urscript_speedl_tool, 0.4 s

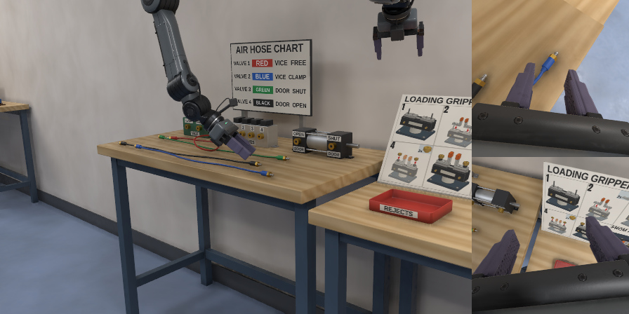R 444 24 1332, 28 75 61, 93 -6 -35, 94. L 25 307 1415, 73 65 -23, -31 1 -95, 43. Base. Camera 1230, -1 22 98, 100 4 0

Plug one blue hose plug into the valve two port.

speedl(in_tool([0.000, 0.000, 0.000, 0.00, 0.00, 0.00]), a=5) # right
rq_move(0) # right
speedl(in_tool([0.006, 0.000, 0.034, 0.00, 0.00, 0.00]), a=5) # left
rq_move(139) # left
set_base([0.000, 0.000, 0.000])
